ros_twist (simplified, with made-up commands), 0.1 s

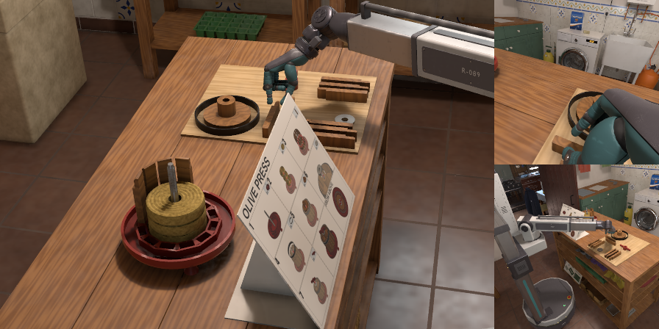R 693 -275 98, 0 50 -87, 100 1 0, 4, tips 15 31 122, 15 64 123, 7 36 86, -8 31 79, -18 33 70. Base. Camera 286 1400 1137, 23 -78 -58, -97 -25 -5

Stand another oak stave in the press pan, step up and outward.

twist: {linear: {x: -0.019, y: -0.056, z: -0.082}, angular: {x: 0.00, y: 0.00, z: 0.00}}
gripper: {position: 0.004}
thumb: {thumb_x: 0.000, thumb_y: 0.000, thumb_z: 0.000}
index: {index_x: 0.000, index_y: 0.000, index_z: 0.000}
middle: {middle_x: 0.000, middle_y: 0.000, middle_z: 0.000}
ring: {ring_x: 0.000, ring_y: 0.000, ring_z: 0.000}
little: {little_x: 0.000, little_y: 0.000, little_z: 0.000}
cmd_vel: {linear: {x: 0.000, y: 0.000}, angular: {z: 0.00}}
